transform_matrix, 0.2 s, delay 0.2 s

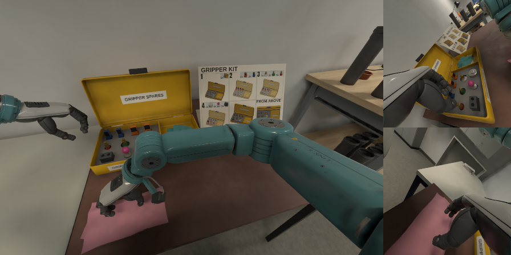R 379 120 48, 0 1 -100, -3 100 1, 61, tips 15 9 124, 22 84 126, 4 85 125. L 580 241 182, 10 -14 -99, -57 80 -17, 20, tips 15 -29 124, 21 -65 126, 4 -64 125. Base. Head -14 41. Camera 172 -21 494, 73 -19 -66, -25 -97 0
right matrix: -0.999 -0.033 0.000 0.379 -0.033 0.999 0.007 0.120 0.000 0.007 -1.000 0.048; gripper: 0.061; thumb: 0.015 0.009 0.124; index: 0.022 0.084 0.126; middle: 0.004 0.085 0.125
left matrix: -0.815 -0.570 0.099 0.580 -0.579 0.803 -0.140 0.241 0.001 -0.172 -0.985 0.182; gripper: 0.020; thumb: 0.015 -0.029 0.124; index: 0.021 -0.065 0.126; middle: 0.004 -0.064 0.125
base: 0.000 0.000 0.000
head: -0.250 0.720

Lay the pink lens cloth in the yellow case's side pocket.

right matrix: -0.999 -0.034 0.002 0.378 -0.034 0.999 0.009 0.121 -0.002 0.008 -1.000 0.044; thumb: 0.015 0.008 0.124; index: 0.022 0.085 0.126
left matrix: -0.815 -0.570 0.101 0.581 -0.579 0.803 -0.142 0.241 0.000 -0.175 -0.985 0.183; gripper: 0.021; thumb: 0.015 -0.028 0.125; middle: 0.004 -0.065 0.126
head: -0.252 0.720
